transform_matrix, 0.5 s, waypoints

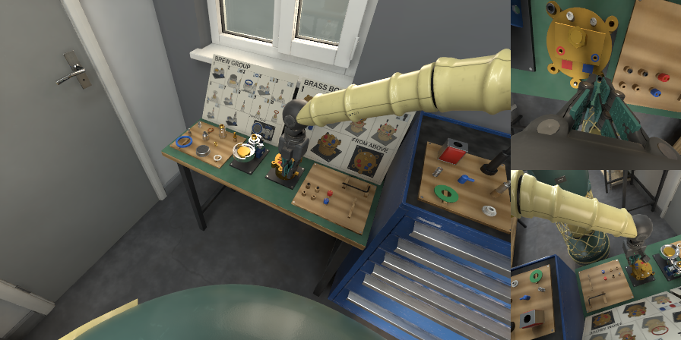R 686 197 839, 0 0 -100, -14 -99 0, 8. Camera 120 37 1472, 60 31 -74, 46 -89 0
matrix: 0.990 -0.140 0.001 0.686 -0.140 -0.990 -0.005 0.197 0.002 0.004 -1.000 0.839; gripper: 0.008

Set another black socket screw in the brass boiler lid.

matrix: 0.990 -0.142 0.000 0.686 -0.142 -0.990 -0.005 0.197 0.001 0.005 -1.000 0.851; gripper: 0.032
